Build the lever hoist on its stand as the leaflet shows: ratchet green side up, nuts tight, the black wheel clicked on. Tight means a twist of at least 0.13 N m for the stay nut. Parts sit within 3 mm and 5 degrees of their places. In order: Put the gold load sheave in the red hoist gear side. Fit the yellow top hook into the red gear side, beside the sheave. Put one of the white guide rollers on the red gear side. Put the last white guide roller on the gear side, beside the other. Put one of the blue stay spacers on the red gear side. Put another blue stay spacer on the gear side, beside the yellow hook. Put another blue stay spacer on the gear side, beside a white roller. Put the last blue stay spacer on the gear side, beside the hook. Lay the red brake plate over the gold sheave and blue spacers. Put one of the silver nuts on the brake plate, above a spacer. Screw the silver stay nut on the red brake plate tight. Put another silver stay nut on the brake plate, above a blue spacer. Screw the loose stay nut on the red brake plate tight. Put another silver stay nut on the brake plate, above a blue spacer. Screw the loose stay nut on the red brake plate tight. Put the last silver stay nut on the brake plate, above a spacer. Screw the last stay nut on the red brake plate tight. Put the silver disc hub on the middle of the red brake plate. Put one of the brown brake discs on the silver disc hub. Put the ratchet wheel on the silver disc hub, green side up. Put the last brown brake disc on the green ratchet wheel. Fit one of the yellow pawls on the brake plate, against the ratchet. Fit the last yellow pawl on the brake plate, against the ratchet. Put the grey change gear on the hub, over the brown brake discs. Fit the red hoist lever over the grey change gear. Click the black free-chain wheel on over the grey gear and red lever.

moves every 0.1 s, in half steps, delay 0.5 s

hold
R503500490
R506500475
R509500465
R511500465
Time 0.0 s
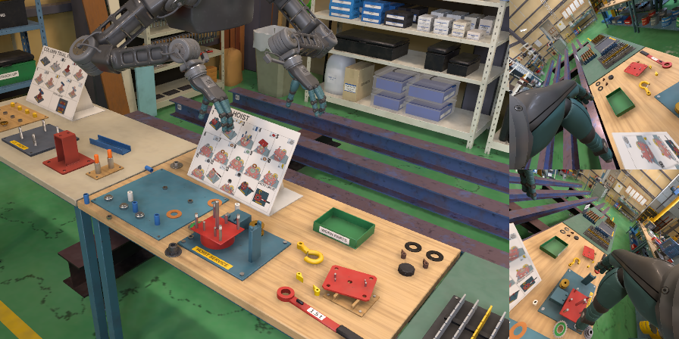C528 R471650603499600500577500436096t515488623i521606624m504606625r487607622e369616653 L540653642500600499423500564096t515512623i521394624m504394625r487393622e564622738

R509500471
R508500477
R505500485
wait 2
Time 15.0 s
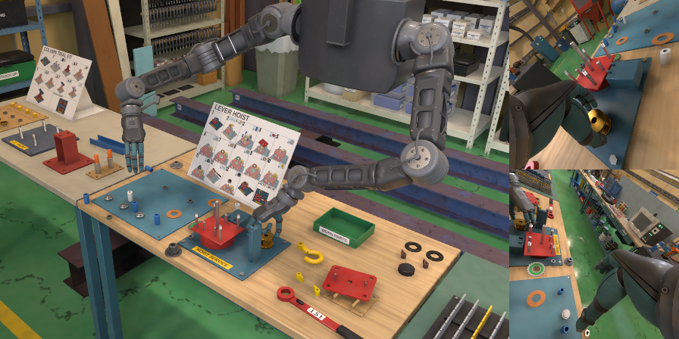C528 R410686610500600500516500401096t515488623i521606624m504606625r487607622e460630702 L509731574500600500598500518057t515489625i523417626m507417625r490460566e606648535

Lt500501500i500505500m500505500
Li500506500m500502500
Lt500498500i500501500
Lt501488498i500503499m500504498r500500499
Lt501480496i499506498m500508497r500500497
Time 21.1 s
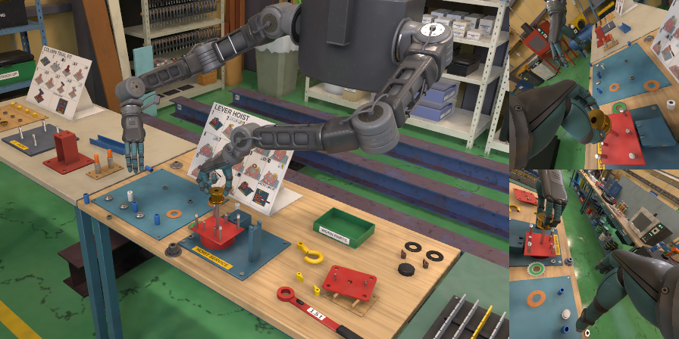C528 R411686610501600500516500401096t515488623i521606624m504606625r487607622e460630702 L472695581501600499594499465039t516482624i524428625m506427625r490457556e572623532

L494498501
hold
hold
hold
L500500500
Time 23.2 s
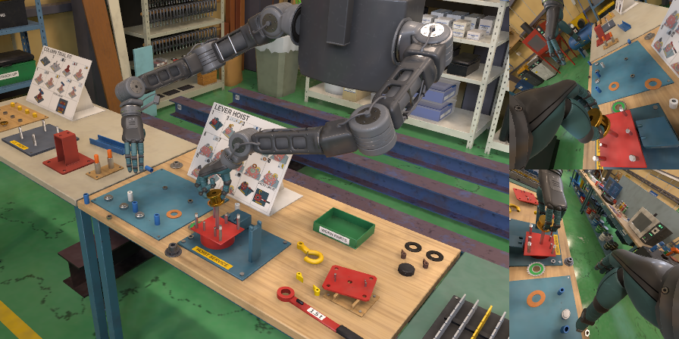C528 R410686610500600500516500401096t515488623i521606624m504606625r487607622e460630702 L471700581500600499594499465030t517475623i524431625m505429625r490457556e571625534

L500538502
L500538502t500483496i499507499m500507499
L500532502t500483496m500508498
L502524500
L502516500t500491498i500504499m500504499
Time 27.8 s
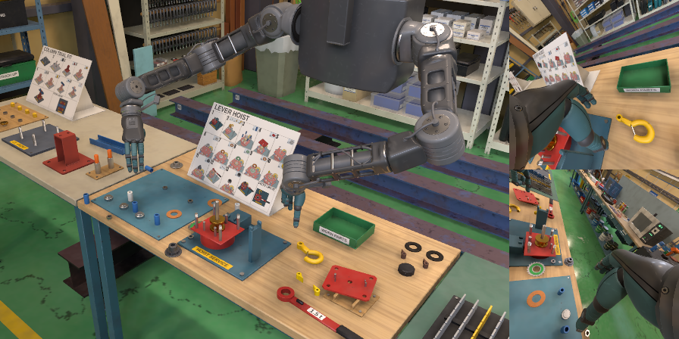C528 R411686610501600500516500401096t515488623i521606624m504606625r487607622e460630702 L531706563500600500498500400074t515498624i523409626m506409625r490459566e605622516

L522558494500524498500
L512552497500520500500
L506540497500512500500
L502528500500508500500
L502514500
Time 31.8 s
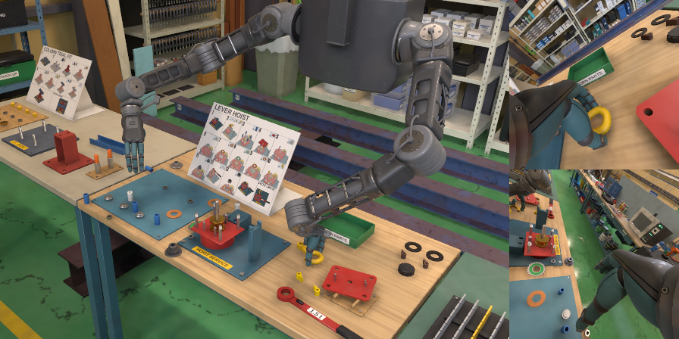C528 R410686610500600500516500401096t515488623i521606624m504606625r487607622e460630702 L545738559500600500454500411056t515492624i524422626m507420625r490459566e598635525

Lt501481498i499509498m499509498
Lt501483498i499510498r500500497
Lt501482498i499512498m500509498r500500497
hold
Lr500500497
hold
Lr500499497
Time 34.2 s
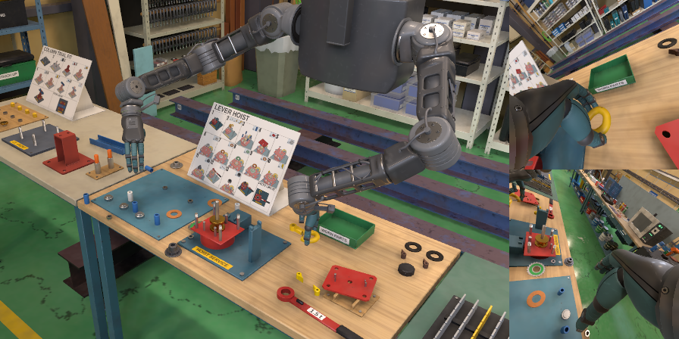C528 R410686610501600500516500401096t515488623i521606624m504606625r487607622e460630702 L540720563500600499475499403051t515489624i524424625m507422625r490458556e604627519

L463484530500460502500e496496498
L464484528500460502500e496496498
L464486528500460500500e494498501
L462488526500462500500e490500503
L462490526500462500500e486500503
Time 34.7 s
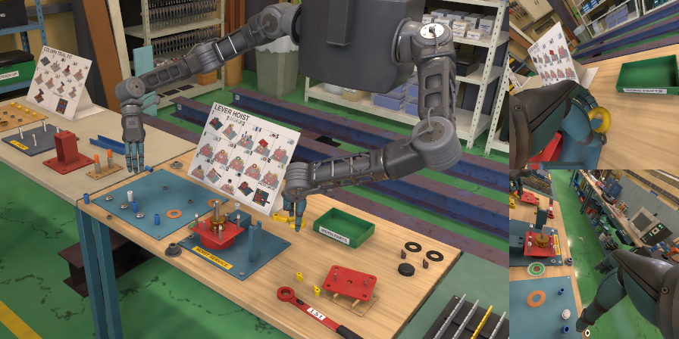C528 R410686610500600500516500401096t515488623i521606624m504606625r487607622e460630702 L530713570500600499509499400051t515489624i524424625m507422625r490458556e605627519

L464492528500460502500
L464492528498460502500
L463492530500460500500
L461492530500460500500
L461494530500460502500
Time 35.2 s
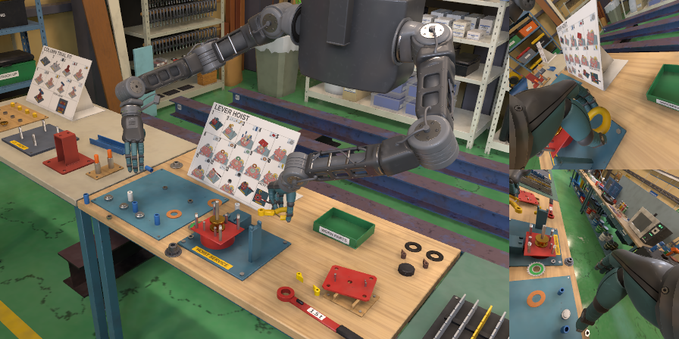C528 R410686610500600500516500401096t515488623i521606624m504606625r487607622e460630702 L521710577500600499542499409051t515489624i524424625m507422625r490458556e603627519

L463496530500462502500
L461496530500462500500
L457496532500460500500
L455498534498460502500
L455502534498462502500
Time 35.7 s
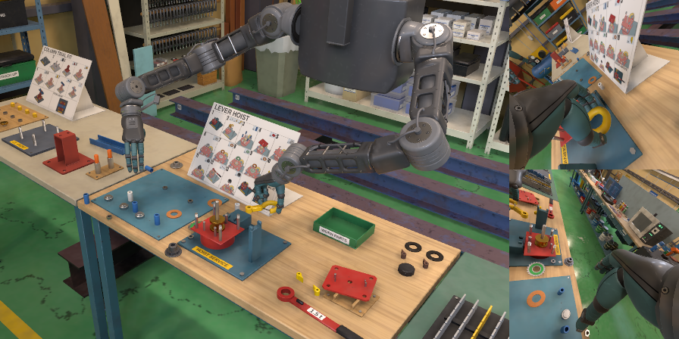C528 R410686610500600500516500401096t515488623i521606624m504606625r487607622e460630702 L511708584500600499570499429051t515489624i524424625m507422625r490458556e599629521

L453504537498464502500e473542551
L455506534500466500500e471536551
L459508532500470500500e473532551
L466516525500476500500e478528546
L474522521498482502500e484522540
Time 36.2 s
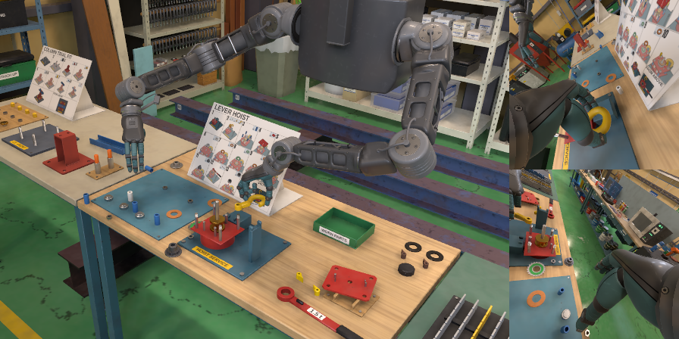C528 R410686610500600500516500401096t515488623i521606624m504606625r487607622e460630702 L501708592500600499590500456051t515489624i524424625m507422625r490458556e596639529

L483522512498488502500
L493518507
L498512500500498500500
hold
hold
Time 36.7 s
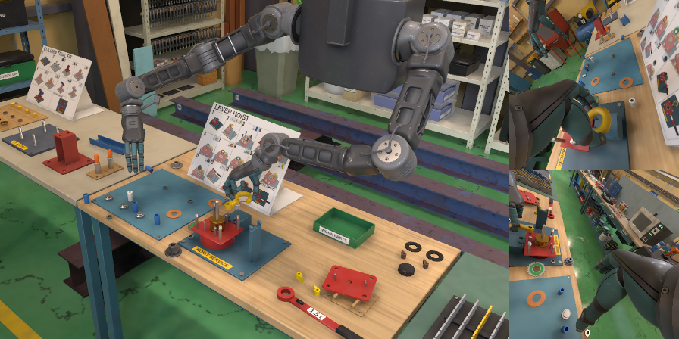C528 R410686610500600500516500401096t515488623i521606624m504606625r487607622e460630702 L491711599501600500598499481051t515489624i524424625m507422625r490458556e589648542

hold
hold
L500500500498498502500
L498504502497496506500
L498508504495496511500
L498508504495496513500
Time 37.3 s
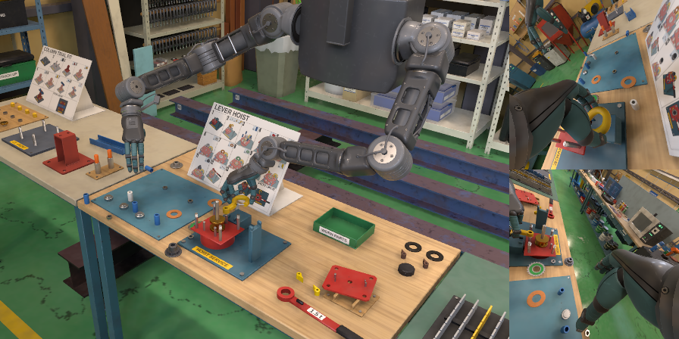C528 R410686610500600500516500401096t515488623i521606624m504606625r487607622e460630702 L489715600500600499599500485051t515489624i524424625m507422625r490458556e588651546

L498508502495498509500
L500510500
L498510500498500502500
L500510500
L500510502
L500512500
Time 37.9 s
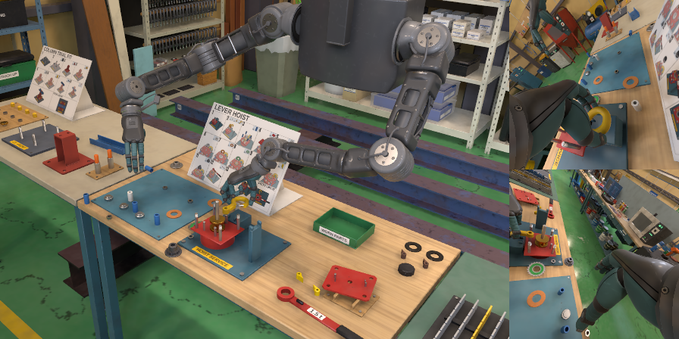C528 R410686610501600500516500401096t515488623i521606624m504606625r487607622e460630702 L489716600495600497599505488051t515489624i524424625m507422625r490458556e590653548

L500512500
L500512500
L500510500
L500510500
L500512500
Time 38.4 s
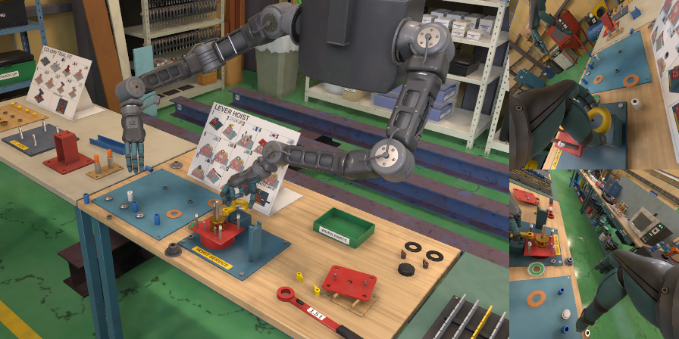C528 R411686610500600500516500401096t515488623i521606624m504606625r487607622e460630702 L489719601492600495599507488051t515489624i524424625m507422625r490458556e590654549

L500512502
L500498500500500500500
hold
hold
hold
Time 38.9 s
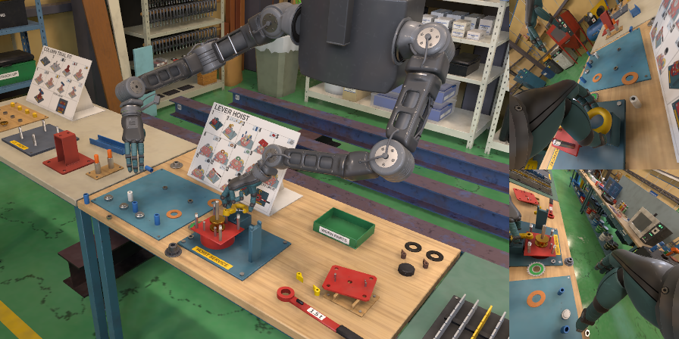C528 R410686610500600500516500401096t515488623i521606624m504606625r487607622e460630702 L489722600492600495599507488051t515490624i524424625m506423624r490458556e591655551

hold
hold
L500502502
L500506502
L500510500
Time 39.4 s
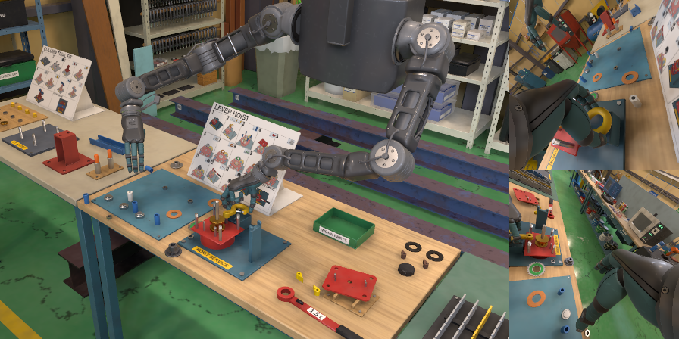C528 R410686610500600500516500401096t515488623i521606624m504606625r487607622e460630702 L489722600492600495599507488051t515490624i524424625m506423624r490458556e591655551

L500512500
L502514500
L500498500500500500500
L500496500
hold
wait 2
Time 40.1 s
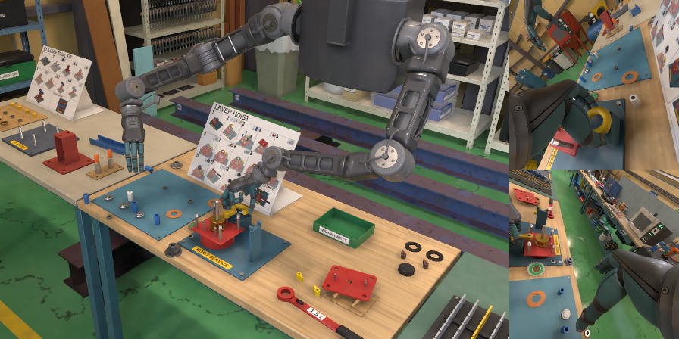C528 R410686610500600500516500401096t515488623i521606624m504606625r487607622e460630702 L488723600492600495599508488051t515490624i524425625m506423624r490458556e591655551

hold
L498500500
L498504500
L500508500
L500510500
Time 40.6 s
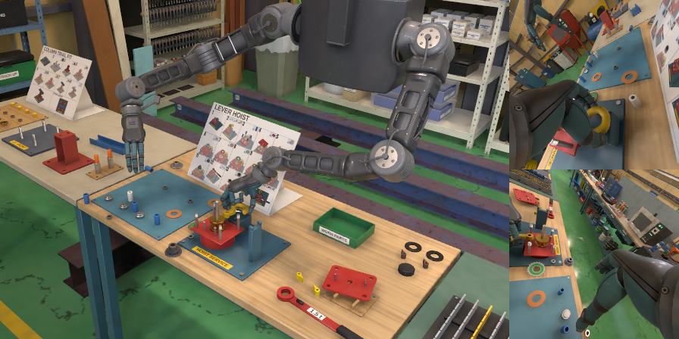C528 R411686610501600500516500401096t515488623i521606624m504606625r487607622e460630702 L489723600492600495599507488050t515489624i524425625m506424624r490458556e591655551

L500512500
L500512500
L500498500t501481498i499509499m500507499r500499500
hold
hold
hold
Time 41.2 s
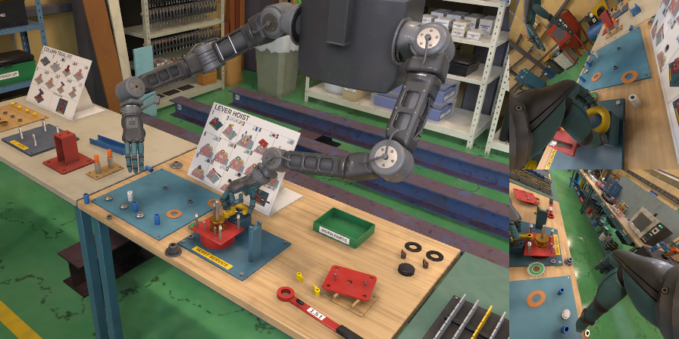C528 R410686610500600500516500401096t515488623i521606624m504606625r487607622e460630702 L488724601492600495599508488048t516488624i524426625m506424624r490458556e591656552

hold
L498500498
L498502498
L498506498
L498510498
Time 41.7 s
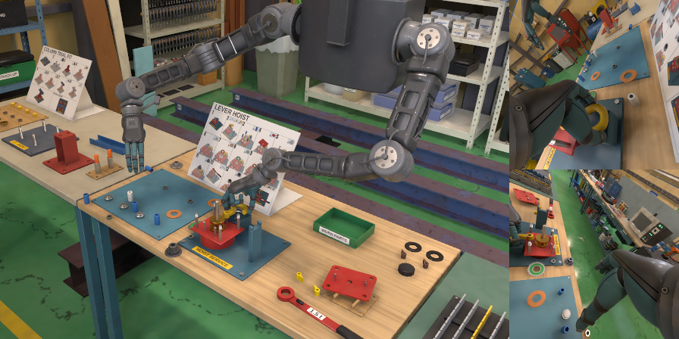C528 R411686610501600500516500401096t515488623i521606624m504606625r487607622e460630702 L489725601493600495599507488043t516485624i524427625m506427625r490457556e591656552

L500498500500500500500
L500498500
hold
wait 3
L498500500
L498504500
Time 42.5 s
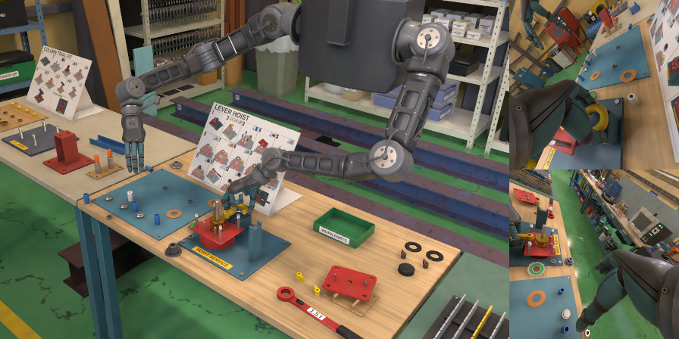C528 R410686610500600500516500401096t515488623i521606624m504606625r487607622e460630702 L489725601493600495599506489043t516485624i523427625m506428625r490457556e591656552

L498508500
L500512500
L500498500
L500498500
L498498500500500502500
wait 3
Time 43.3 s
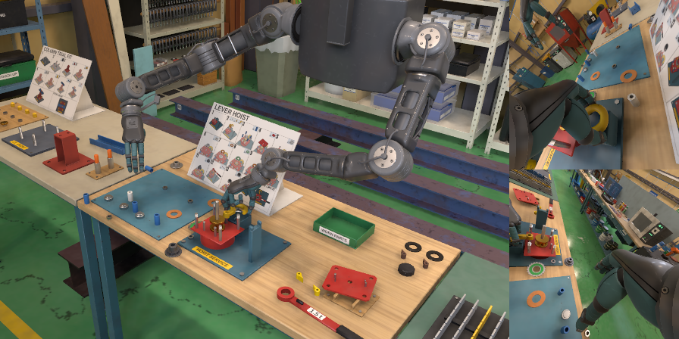C528 R411686610500600500516500401096t515488623i521606624m504606625r487607622e460630702 L488725601493600495599506489043t516486624i523427625m506428625r490457556e590656553

L498502500
L498506500
L500510500
L498498500500500500500
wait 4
L500500500t500485498
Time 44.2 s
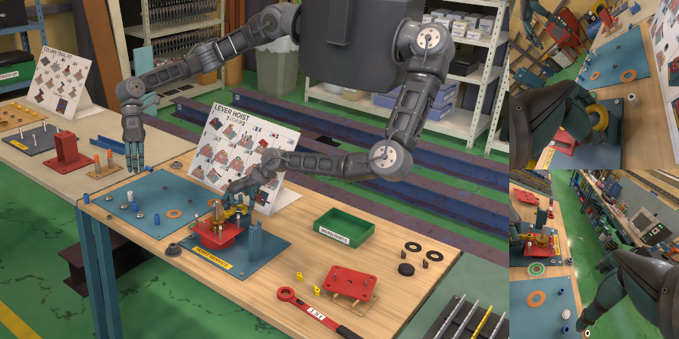C528 R411686610500600500516500401096t515488623i521606624m504606625r487607622e460630702 L488725601493600495599506489043t516486624i523427625m506428625r490457556e590656553

Lt500493499i500504499m500502499
Lt500501500i500499500m500499500
Lt500503500i500497500m500497500
Lt500504500i500496500m500496500
Lt499512500i500485500m500484500r500501503
L500500500t499513500i500482500m500481500r500501505
Lt499506500m500485500r500501505
Lt499500500i500497500m500496500r500501505
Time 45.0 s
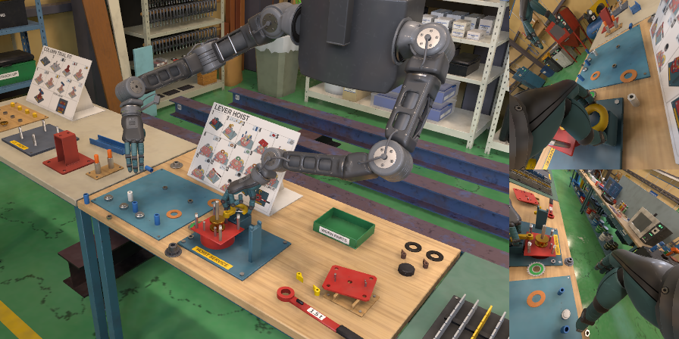C528 R410686610500600500516500401096t515488623i521606624m504606625r487607622e460630702 L488725601494600495599506489044t516486624i524426625m506427625r490457556e590656553

Li500502500m500502500r500501505
Li500503500r500502504
Lt500499500
hold
hold
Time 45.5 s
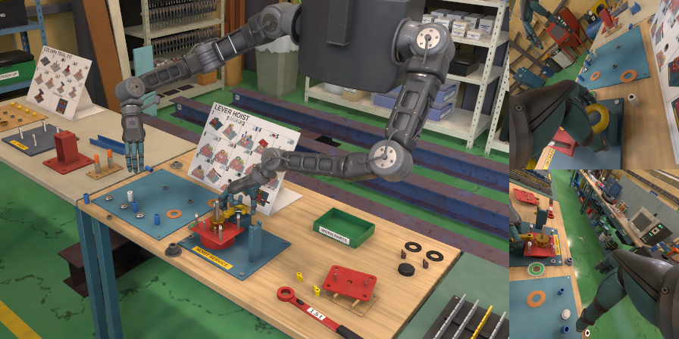C528 R410686610500600500516500401096t515488623i521606624m504606625r487607622e460630702 L488725601493600495599506489077t515499625i524407625m506407625r490458560e591656553

L498496502494496505500
L496494504487490509500
L497494506485488511500
L497496506485488511500
hold
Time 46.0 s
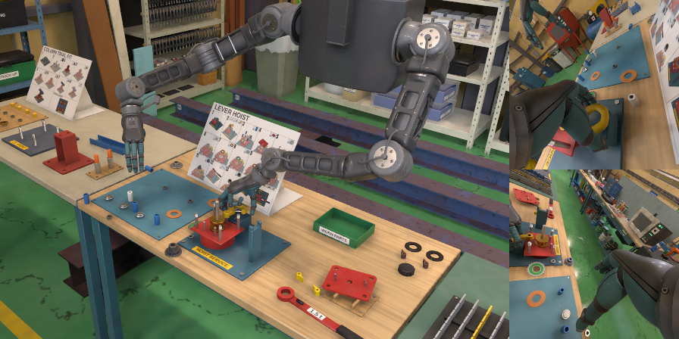C528 R410686610500600500516500401096t515488623i521606624m504606625r487607622e460630702 L488725601493600495599506489072t515497625i524410625m506409625r490460566e591656553

hold
L500500498498500500500
Lt500496500i500505500m500505500
hold
Lt500496500i500505500m500505500
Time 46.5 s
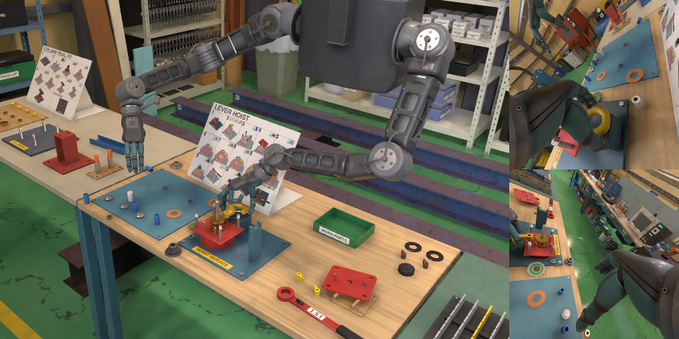C528 R410686610500600500516500401096t515488623i521606624m504606625r487607622e460630702 L487724601487598484599513496072t515497625i524410625m506409625r490460566e592659557

Lt500496500i500505500m500505500
Lt500496500i500505500m500505500
Lt500496500i500505500m500505500
Lt500501500i500505500m500505500
L500500500t500502500i500505500m500505500
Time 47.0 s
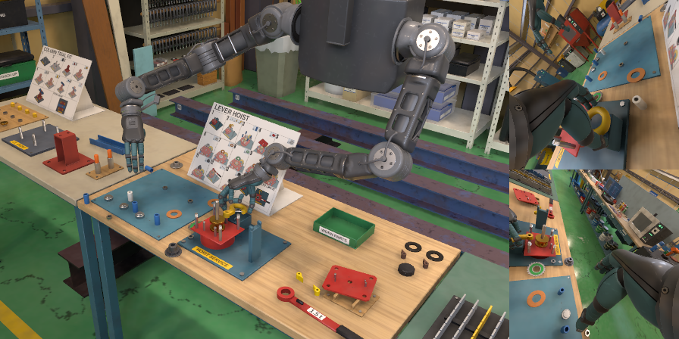C528 R410686610500600500516500401096t515488623i521606624m504606625r487607622e460630702 L487724601487598483599513496065t515494625i524414625m506413625r490460566e592659558

Li500505500m500505500
Li500505500m500505500
Li500505500m500499500
Lt500494500i500501500m500502500
Lt501484499i499505499m500506498r500499498
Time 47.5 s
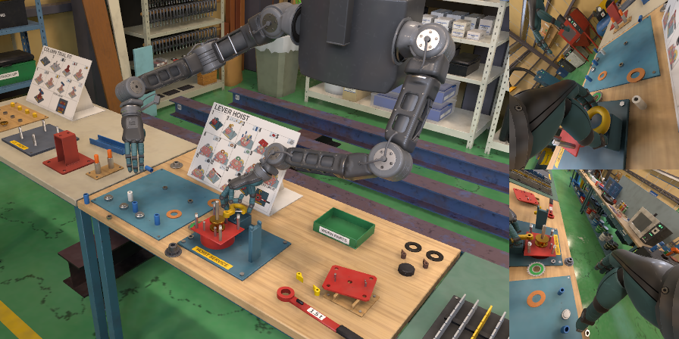C528 R410686610500600500516500401096t515488623i521606624m504606625r487607622e460630702 L487724601487598483599513496055t515492625i524422625m506421625r490460566e592659558

Lt501476497i499509498m500511497r500500497
Lt501476497i499511498m500511497r500500497
Lt501475496i499514497m500514496r500500497
Lr500500497
Lm499513497r500500497
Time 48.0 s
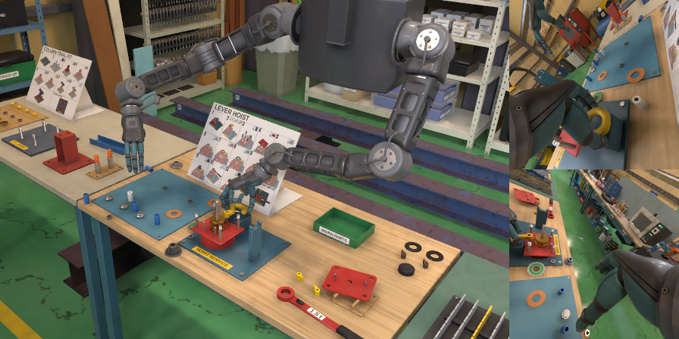C528 R410686610500600500516500401096t515488623i521606624m504606625r487607622e460630702 L487724601486598483599513496053t515492625i524425626m506423625r490460566e592659558

Lr500499497
hold
Lr500499498
hold
Lr500499498
hold
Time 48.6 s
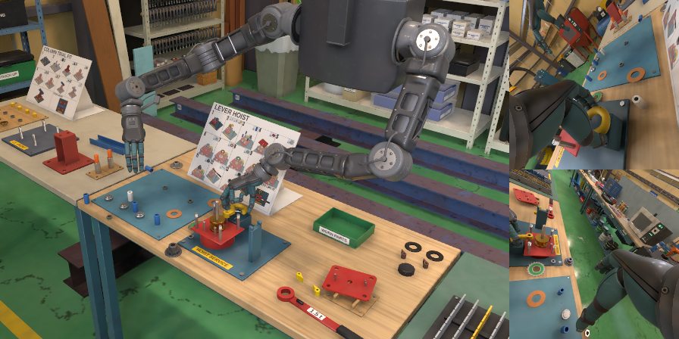C528 R410686610500600500516500401096t515488623i521606624m504606625r487607622e460630702 L487724601487598483599513496049t515490624i524427625m506425625r490460560e592659558

hold
L502496500504502498500
L502494498506504495500
L504494496509508491500
L503492494511510489500
L503490494513510489500
L501488494513510489500
L501490494511510489500
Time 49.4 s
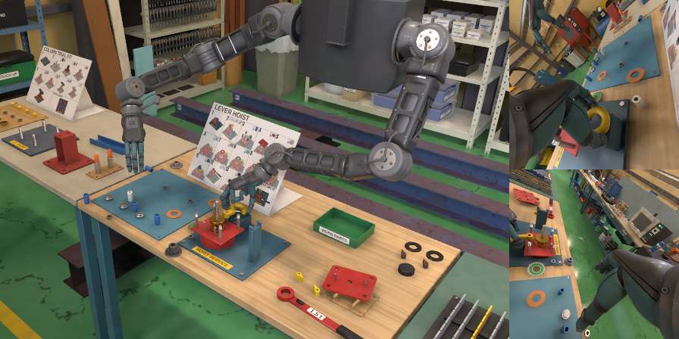C528 R410686610500600500516500401096t515488623i521606624m504606625r487607622e460630702 L487724601487598484599512496049t515490624i524426625m506425625r490458556e592659558

L501488494509510491500
L502492496507506493500
L502494496506504495500
L500498498
hold
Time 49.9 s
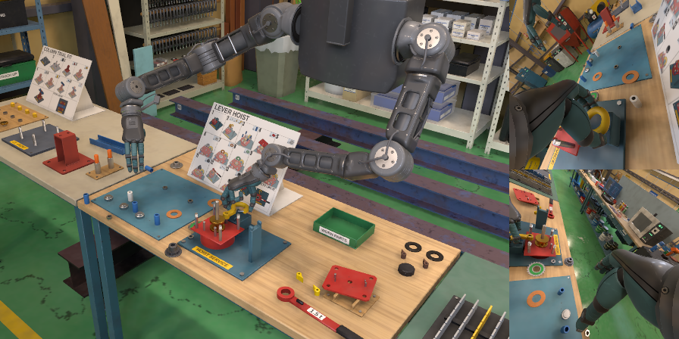C528 R411686610500600500516500401096t515488623i521606624m504606625r487607622e460630702 L489722601494600494599505489049t515490624i524427625m506425625r490458556e591656552

hold
hold
hold
L500500500
L500504500
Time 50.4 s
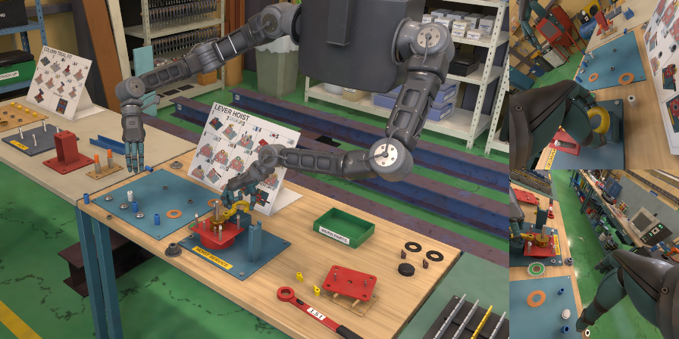C528 R410686610500600500516500401096t515488623i521606624m504606625r487607622e460630702 L489720600500600500599500483049t515490624i524427625m506425625r490458556e589653549

L500508500
L500510500
L500510498
L500510498
L500510500
L500510500
L500510500
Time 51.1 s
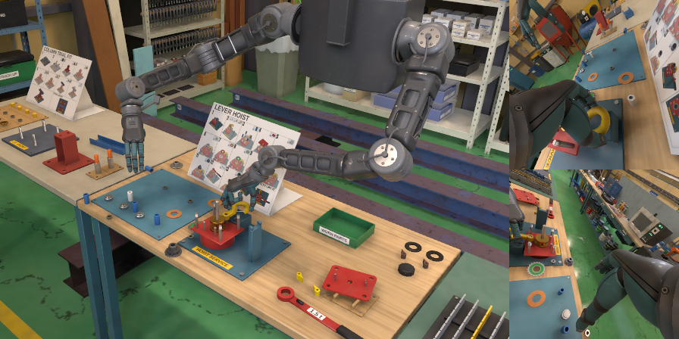C528 R410686610500600500516500401096t515488623i521606624m504606625r487607622e460630702 L489722600500600500599500484049t515490624i524427625m506425625r490458556e589653549

L500510500
L500510500
L500510498
L500498500
hold
